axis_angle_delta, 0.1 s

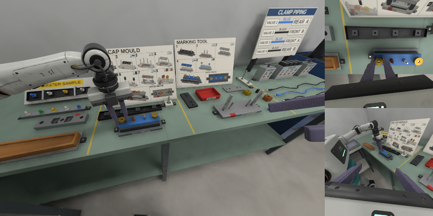R 314 -264 256, 18 86 -47, 84 -38 -38, 128. L 447 189 66, 0 0 -100, 38 -92 0, 29. Base. Head 2 44. Camera 152 3 429, 72 2 -70, 4 -100 0

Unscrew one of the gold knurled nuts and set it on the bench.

right position: 0.0 0.0 0.0
left position: 0.0 0.0 0.1; rotation: 0.00 0.00 1.00 27.0; gripper: 1.7
